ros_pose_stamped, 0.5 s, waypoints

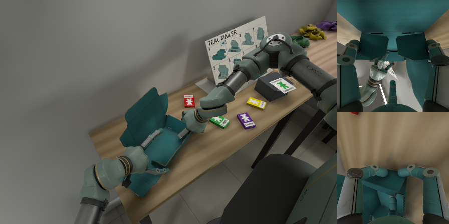R 515 -135 15, 44 4 -90, -82 43 -38, 33, tips 0 -21 133, 18 10 133, -26 16 132. L 514 46 62, 12 -81 -58, 81 42 -41, 142, tips 0 83 146, 72 -43 146, -71 -41 146. Base. Camera 200 252 675, 49 -46 -74, -71 -70 -4
right_pose: {position: {x: 0.5154, y: -0.1349, z: 0.0155}, orientation: {x: -0.523, y: 0.822, z: -0.104, w: 0.200}}
right_gripper: {position: 0.0328}
right_thumb: {thumb_x: 0.0000, thumb_y: -0.0210, thumb_z: 0.1326}
right_index: {index_x: 0.0185, index_y: 0.0105, index_z: 0.1325}
right_middle: {middle_x: -0.0264, middle_y: 0.0160, middle_z: 0.1324}
left_pose: {position: {x: 0.5137, y: 0.0455, z: 0.0623}, orientation: {x: 0.381, y: 0.802, z: -0.380, w: 0.259}}
left_gripper: {position: 0.1421}
left_thumb: {thumb_x: 0.0000, thumb_y: 0.0830, thumb_z: 0.1457}
left_index: {index_x: 0.0723, index_y: -0.0425, index_z: 0.1457}
left_middle: {middle_x: -0.0713, middle_y: -0.0414, middle_z: 0.1464}
base: {forward: 0.0000, left: 0.0000, turn_left: 0.000}

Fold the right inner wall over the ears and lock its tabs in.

right_pose: {position: {x: 0.5208, y: -0.1331, z: 0.0171}, orientation: {x: -0.564, y: 0.795, z: -0.094, w: 0.203}}
right_gripper: {position: 0.0309}
right_thumb: {thumb_x: 0.0000, thumb_y: -0.0221, thumb_z: 0.1326}
right_index: {index_x: 0.0155, index_y: 0.0115, index_z: 0.1325}
right_middle: {middle_x: -0.0243, middle_y: 0.0143, middle_z: 0.1325}
left_pose: {position: {x: 0.5146, y: 0.0390, z: 0.0625}, orientation: {x: 0.372, y: 0.804, z: -0.379, w: 0.267}}
left_gripper: {position: 0.1138}
left_thumb: {thumb_x: 0.0000, thumb_y: 0.0675, thumb_z: 0.1501}
left_index: {index_x: 0.0541, index_y: -0.0306, index_z: 0.1517}
left_middle: {middle_x: -0.0537, middle_y: -0.0309, middle_z: 0.1515}
base: {forward: 0.0000, left: -0.0001, turn_left: 0.000}
